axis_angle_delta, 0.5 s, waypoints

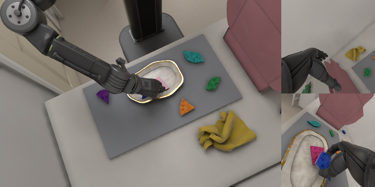R 497 -216 63, 0 -1 -100, 38 92 0, 48, tips 13 8 105, 20 67 105, 6 70 105, -8 36 47, -18 35 43. L 558 111 402, 0 0 -100, -100 0 0, 81, tips 13 10 103, 18 -89 104, 3 -90 105, -11 -90 102, -24 -88 86. Base. Camera 715 -275 813, -28 2 -96, 41 91 -10

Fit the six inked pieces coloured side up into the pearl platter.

right position: -6.2 2.7 -1.9; rotation: 0.02 0.01 1.00 24.6; gripper: 3.3; thumb: 0.1 1.3 -0.1; index: -0.1 -0.6 0.0; middle: 0.0 -0.7 -0.1; ring: 0.0 0.0 0.0; little: 0.0 0.0 0.0
left position: 0.0 0.0 0.0; rotation: -0.07 -0.96 -0.27 0.1
base: 0.0 0.0 0.0
